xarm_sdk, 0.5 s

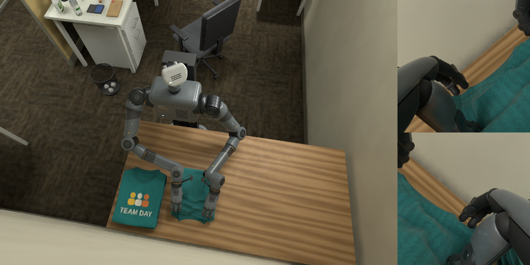R 612 106 39, 33 3 -94, 94 9 33, 57, tips 17 10 123, 27 84 125, 6 84 124, -16 83 121. L 614 282 38, 33 -4 -94, -93 12 -34, 57, tips 17 -10 124, 27 -84 125, 6 -84 125, -16 -84 121. Base. Camera 786 263 1557, -41 -7 -91, -16 99 0
right.set_servo_cartesian([611.8, 105.7, 39.2, 160.6, 0.4, 95.5])
right.set_gripper_position(505)
right.move_thumb(16.7, 10.0, 123.4)
right.move_index(26.9, 83.5, 124.9)
right.move_middle(5.6, 83.5, 124.3)
right.move_ring(-15.9, 83.4, 121.0)
left.set_servo_cartesian([613.6, 281.8, 38.3, -160.3, -0.2, -97.1])
left.set_gripper_position(506)
left.move_thumb(16.7, -10.0, 124.0)
left.move_index(26.9, -83.7, 124.5)
left.move_middle(5.6, -83.7, 125.0)
left.move_ring(-15.9, -84.2, 121.4)
base.move(0.0, 0.0, 0.0)

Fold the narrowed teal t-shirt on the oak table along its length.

right.set_servo_cartesian([603.1, 105.8, 39.3, 160.6, 0.4, 95.5])
right.set_gripper_position(510)
right.move_thumb(16.7, 9.1, 123.3)
right.move_index(26.8, 83.7, 124.9)
right.move_middle(5.6, 83.2, 124.3)
right.move_ring(-16.1, 83.5, 121.0)
left.set_servo_cartesian([604.5, 281.8, 38.6, -160.1, -0.6, -96.7])
left.set_gripper_position(516)
left.move_thumb(17.7, -9.1, 123.0)
left.move_index(26.9, -83.4, 124.3)
left.move_middle(5.6, -83.5, 125.3)
left.move_ring(-16.2, -84.2, 121.4)
base.move(0.2, 0.0, 0.0)
